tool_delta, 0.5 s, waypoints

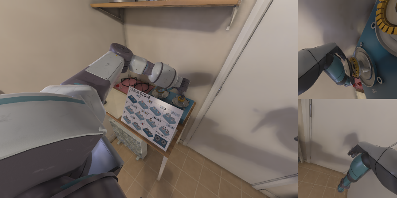R 651 444 162, 0 100 0, 71 0 71, 119, tips 21 -14 152, 30 130 154, 6 130 154. L 116 536 751, -78 56 28, -35 -1 -94, 51, tips 21 -9 153, 21 -105 154, 9 -56 78. Base. Head 45 42. Camera 688, 0 67 74, 100 0 0

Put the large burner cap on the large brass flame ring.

R500499500i500500500m500500500 L506500506500509501485t500485500i501514499m500500500 B500500500
